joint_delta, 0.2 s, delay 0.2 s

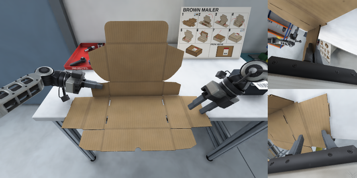R joints 93 71 -110 107 -68 58 -154, 399 -252 831, 1 47 -88, 0 -88 -47, 55. L joints 46 47 -53 76 136 -66 106, 497 151 861, 5 -95 -30, 96 13 -24, 2. Torso joints 346. Base. Head 0 45. Camera 121 0 1221, 70 0 -71, 0 -100 0

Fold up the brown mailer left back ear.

R497499498499500498499501 L513563496531479485550525 B500500500
